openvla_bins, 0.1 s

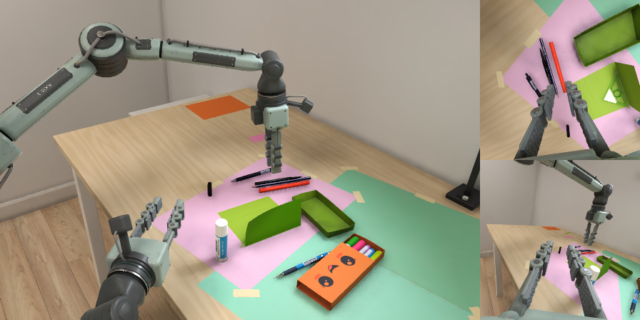R -134 89 744, 16 -49 85, 99 9 -13, 30. L 83 5 997, 7 85 53, 24 50 -83, 23. Camera 589, 1 -86 -51

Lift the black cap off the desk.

128 128 128 128 128 128 67 110 128 125 127 137 136 63
